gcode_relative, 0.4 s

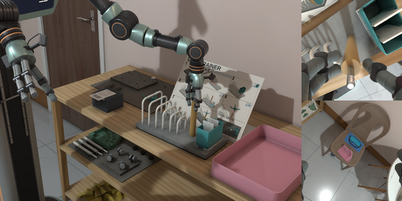R 504 -286 1231, 65 -9 -75, 41 -79 45, 126, tips 0 -75 146, 12 74 147, -12 74 147. L 588 396 956, 0 0 -100, 74 -67 0, 31, tips 0 25 146, 12 -23 147, -12 -24 147. Base. Camera 1174 -802 1606, -50 75 -43, 83 56 1

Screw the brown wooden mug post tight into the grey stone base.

T2 G91 G1 X-0.1 Y0.3 Z0.1 A0.0 B0.0 C3.9 S29.4
T2 M100 (thumb) 0.0 -2.5 0.0
T2 M100 (index) 0.0 2.8 0.1
T2 M100 (middle) 0.0 2.6 0.0
